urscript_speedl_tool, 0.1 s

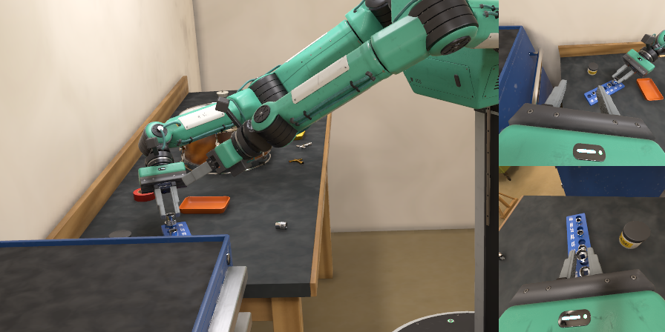R -246 713 1815, 17 64 -75, -98 0 -22, 22. L -154 555 1612, -81 52 27, 37 9 93, 60. Camera 776, -3 32 95, 100 8 0

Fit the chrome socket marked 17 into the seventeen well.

speedl(in_tool([-0.026, 0.002, 0.016, 0.00, 0.00, 0.00]), a=5) # right
rq_move(214) # right
speedl(in_tool([0.000, 0.000, 0.000, 0.00, 0.00, 0.00]), a=5) # left
rq_move(116) # left
